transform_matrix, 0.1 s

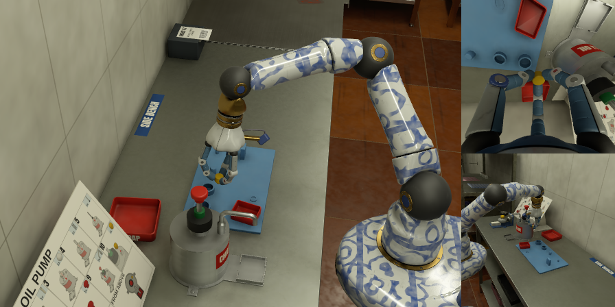R 539 -29 154, 10 18 -98, 30 93 21, 15, tips 0 -15 145, 14 8 146, -14 7 145. Base. Camera 374 1039 1159, 10 -75 -65, -99 -15 2
matrix: -0.947 0.304 0.104 0.539 0.319 0.930 0.184 -0.029 -0.041 0.207 -0.977 0.154; gripper: 0.015; thumb: 0.000 -0.015 0.145; index: 0.014 0.008 0.146; middle: -0.014 0.007 0.145
base: 0.000 0.000 0.000

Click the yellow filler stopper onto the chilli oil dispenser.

matrix: -0.987 0.146 0.072 0.544 0.158 0.967 0.199 -0.004 -0.041 0.207 -0.977 0.177; gripper: 0.000; thumb: 0.000 0.004 0.133; index: -0.013 -0.008 0.126; middle: 0.013 -0.007 0.126
